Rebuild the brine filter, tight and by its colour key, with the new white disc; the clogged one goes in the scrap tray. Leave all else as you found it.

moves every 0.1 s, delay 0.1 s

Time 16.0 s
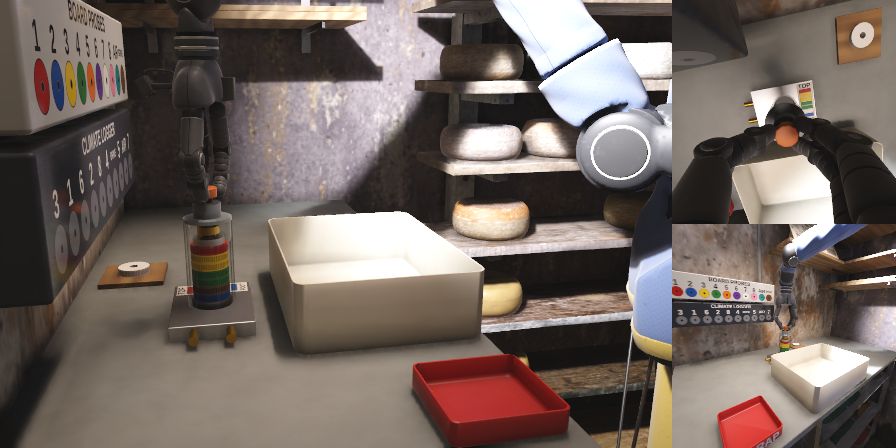C515 R454541466500600500497500600019t500479676i515521678m485522678e546416527

R504498500500451500500e496503500
R504498500500451500500e496503501
R503498500500460499500e495503500
R503498500500478499500
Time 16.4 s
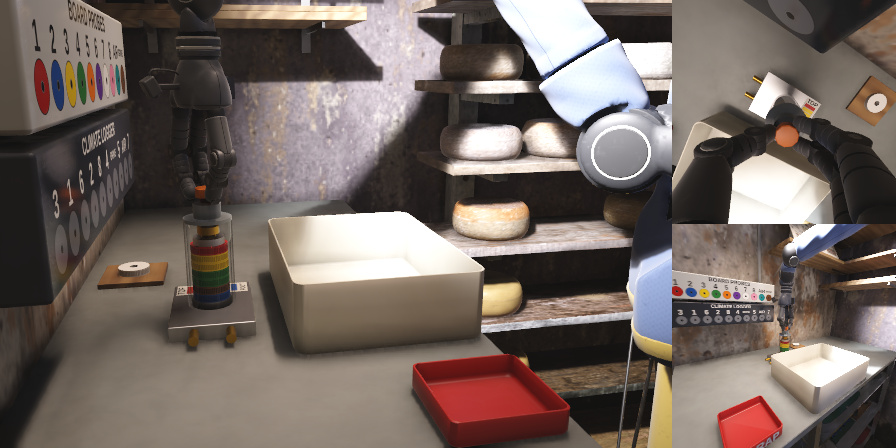C515 R454541466500600500433500574019t500480676i515521678m485522678e546416528

hold
R502498500
hold
Rt500512495i500491497m500490497
R502498501499501500500t500501500i500499500m500499500e492507507
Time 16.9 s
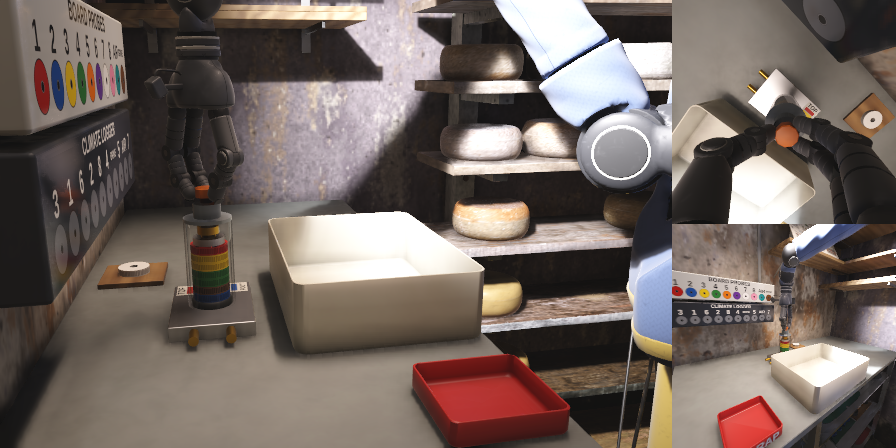C515 R454541466500600500425500566019t500480676i515521678m485522678e546416527

R501498501499502500500t500499500i500501500m500501500e489510511
R501498501500505500500t500497500i500502500m500502500e488511511
R501499500500509500500t500497500i500504500m500504500e486514511
R502499500500514500500t500494500i500506500m500506500e482518516
